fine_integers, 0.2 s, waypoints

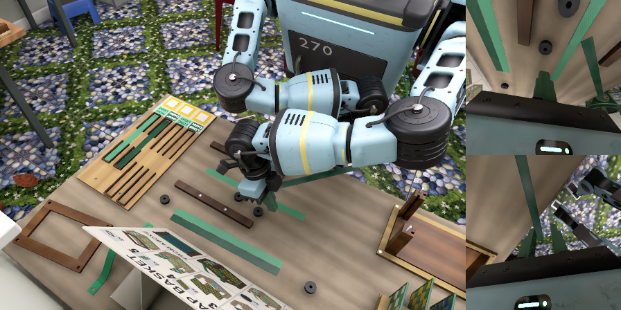R 231 131 54, 0 -1 -100, -63 -78 1, 29. L 484 40 57, -1 39 -92, -100 -3 0, 0. Base. Camera 881 183 758, -53 -34 -78, -54 84 0
23124,13065,5425,29543,-10388,44,2940,48423,4014,5719,-20355,19729,4139,0,0,0,0

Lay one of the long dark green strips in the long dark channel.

21803,16652,2737,29337,-11187,-5,2940,48354,4056,5623,-20406,19616,4160,41,-49,-35,1
